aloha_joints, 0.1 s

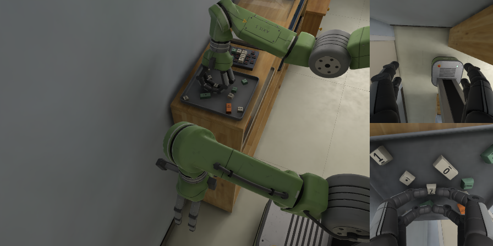R joints 2 -1 45 61 151 131 -41, 531 -136 13, 1 31 -95, -100 6 1, 12, tips 18 -13 131, 18 15 131, -18 8 131, -18 -7 131. L joints 7 -33 74 72 119 150 -159, 419 242 63, 0 0 -100, 0 -100 0, 126, tips 18 74 147, 18 -74 147, -18 -74 147, -18 74 147. Torso joints 755. Base. Camera 284 452 749, 31 -48 -82, -90 -43 -9
[0.130, -0.579, 1.297, 1.260, 2.069, 2.609, -2.773, 1.00, 0.018, 0.074, 0.147, 0.018, -0.074, 0.147, -0.018, -0.074, 0.147, -0.018, 0.074, 0.147, 0.039, -0.011, 0.788, 1.057, 2.637, 2.287, -0.723, 0.10, 0.018, -0.013, 0.131, 0.018, 0.015, 0.131, -0.018, 0.008, 0.131, -0.018, -0.007, 0.131, 0.755, 0.000, 0.000, 0.000]

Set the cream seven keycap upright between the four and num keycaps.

[0.130, -0.580, 1.298, 1.260, 2.069, 2.610, -2.773, 1.00, 0.018, 0.074, 0.147, 0.018, -0.074, 0.147, -0.018, -0.074, 0.147, -0.018, 0.074, 0.147, 0.039, -0.012, 0.788, 1.057, 2.638, 2.287, -0.723, 0.00, 0.018, -0.010, 0.130, 0.018, 0.010, 0.129, -0.018, 0.005, 0.129, -0.018, -0.005, 0.129, 0.755, 0.000, 0.000, 0.000]
